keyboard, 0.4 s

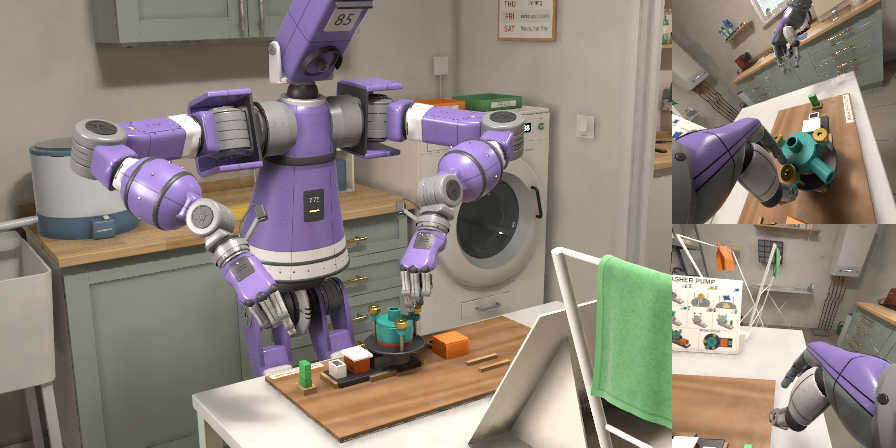R -97 500 1324, 46 88 12, 26 0 -97, 20, tips 15 23 125, 15 71 126, 7 43 74, -10 41 65. L 137 536 1510, 1 100 0, 42 -1 91, 18, tips 15 -24 124, 15 -70 125, 7 -44 74, -10 -40 66. Base. Camera 665, -1 24 97, 100 3 0

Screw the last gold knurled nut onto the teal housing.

R> x1 L> r1 w1 q42 x1
